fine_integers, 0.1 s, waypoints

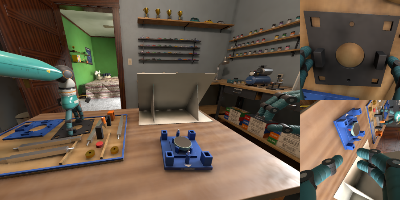R 515 -187 159, 3 81 -59, 2 59 81, 22, tips 0 -20 146, 12 19 146, -12 19 146. L 480 514 30, 0 1 -100, -77 -64 0, 125, tips 0 71 146, 12 -71 147, -12 -71 146. Base. Head 19 17. Camera 196 31 285, 90 32 -30, 33 -94 0
51541,-18731,15929,548,27811,14174,2214,0,-2037,14564,1152,1887,14647,-1151,1887,14647,47973,51351,2990,-28396,13318,54,12505,0,7145,14564,1152,-7072,14678,-1151,-7067,14643,0,0,0,3388,3006

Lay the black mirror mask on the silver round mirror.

51549,-18742,15944,551,27814,14176,2196,0,-2054,14494,1152,1880,14620,-1152,1880,14620,47979,51361,3030,-28390,13455,150,10923,0,6399,14574,1152,-6205,14692,-1151,-6063,14659,6,-42,-6,3303,3016
